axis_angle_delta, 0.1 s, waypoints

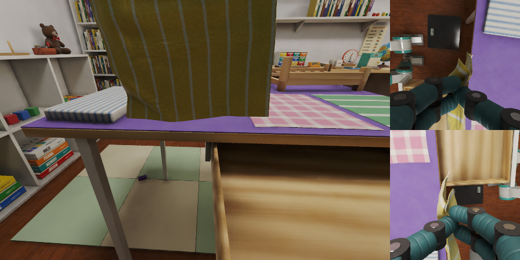R 421 -42 1069, 0 -1 -100, -100 1 0, 0, tips 0 -6 145, 12 2 146, -12 6 147. L 420 138 1066, -1 0 -100, 100 1 -1, 0, tips 0 7 145, 12 -2 146, -12 -4 147. Base. Head 3 26. Camera 185 5 921, 90 5 -43, 5 -100 0

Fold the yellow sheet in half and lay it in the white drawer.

right position: -1.8 0.1 0.2; rotation: 0.65 -0.75 0.08 0.2; thumb: 0.0 2.7 -1.6; index: 0.0 -2.0 -1.1; middle: 0.0 -2.3 -1.3
left position: -2.0 -0.1 0.2; rotation: -0.12 -0.93 -0.34 0.5; thumb: 0.0 -2.7 -1.6; index: 0.0 1.9 -1.1; middle: 0.0 2.2 -1.2
base: 0.0 0.0 0.0
head: -0.2 0.0
